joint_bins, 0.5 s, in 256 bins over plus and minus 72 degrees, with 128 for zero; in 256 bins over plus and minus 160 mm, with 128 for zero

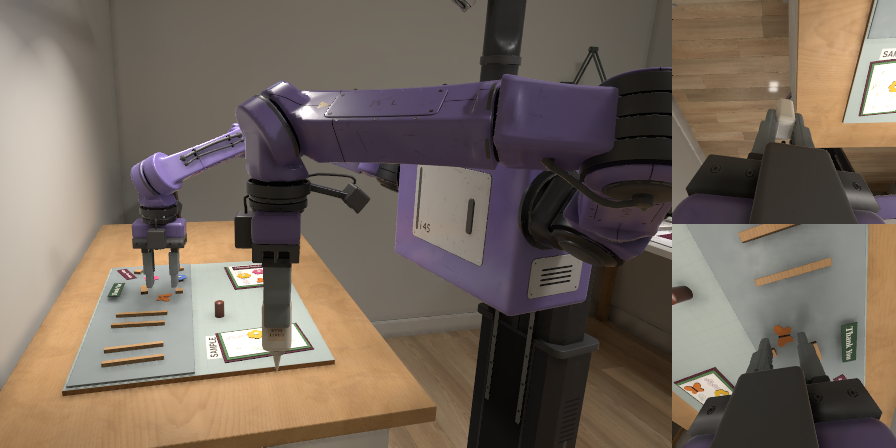R joints 112 50 57 85 -48 -90 -19, 566 -325 893, 0 0 -100, 96 -28 0, 36. L joints 125 42 66 101 -32 -104 64, 490 170 1023, 0 0 -100, -36 -93 0, 23. Torso joints 703. Base. Camera 664 687 1268, -41 -88 -25, -91 42 4

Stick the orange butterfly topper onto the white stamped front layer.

128 128 128 128 128 128 128 99 128 128 128 128 128 128 128 0 128 128 128 128
